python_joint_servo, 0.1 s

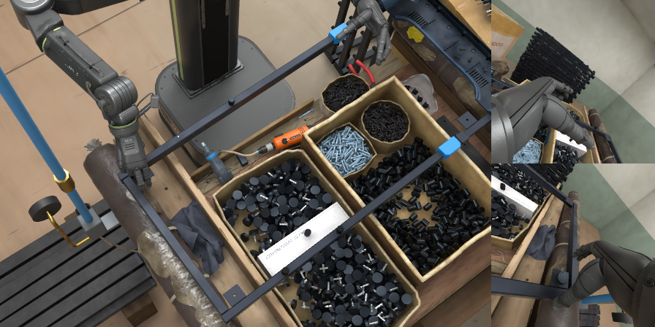R joints 82 110 -84 122 69 -56 39, 384 -498 226, 1 0 -100, 94 -34 1, 81, tips 13 -7 104, 20 85 105, 5 88 105, -8 33 56, -18 33 50. L joints 56 40 -46 137 22 -65 133, 489 17 421, 36 -92 -16, -93 -36 -2, 81, tips 13 10 103, 18 -89 104, 3 -89 105, -11 -90 102, -24 -88 86. Torso joints 689. Camera 954 -660 1590, -30 25 -92, 58 82 3
right.servo_j([1.435, 1.913, -1.474, 2.123, 1.198, -0.981, 0.688])
right.gripper.move(0.081)
right.move_thumb(0.013, -0.007, 0.104)
right.move_index(0.020, 0.085, 0.105)
right.move_middle(0.005, 0.088, 0.105)
right.move_ring(-0.008, 0.033, 0.056)
right.move_little(-0.018, 0.033, 0.050)
left.servo_j([0.980, 0.700, -0.802, 2.395, 0.392, -1.133, 2.329])
left.gripper.move(0.081)
left.move_thumb(0.013, 0.010, 0.103)
left.move_index(0.018, -0.089, 0.104)
left.move_middle(0.003, -0.089, 0.105)
left.move_ring(-0.011, -0.090, 0.102)
left.move_little(-0.024, -0.088, 0.086)
torso.move(0.689)

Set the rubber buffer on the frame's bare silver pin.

right.servo_j([1.457, 1.890, -1.428, 2.129, 1.194, -0.995, 0.700])
right.gripper.move(0.056)
right.move_thumb(0.013, 0.007, 0.104)
right.move_index(0.020, 0.071, 0.105)
right.move_middle(0.005, 0.076, 0.105)
right.move_little(-0.018, 0.033, 0.049)
